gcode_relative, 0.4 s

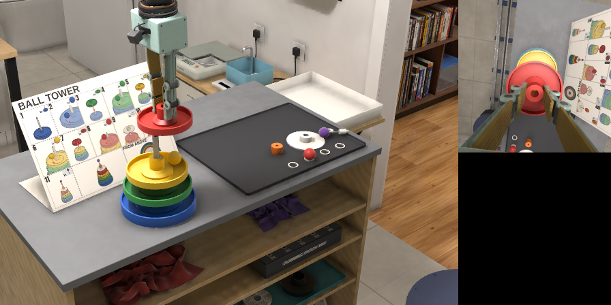R 1001 301 1146, -2 -1 -100, 68 -73 -1, 37. Base. Camera 732 1785 1888, 6 -86 -50, -100 -8 1

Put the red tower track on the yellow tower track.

G91 G1 X16.6 Y12.2 Z-1.0 A0.0 B0.0 C0.0 S0.0
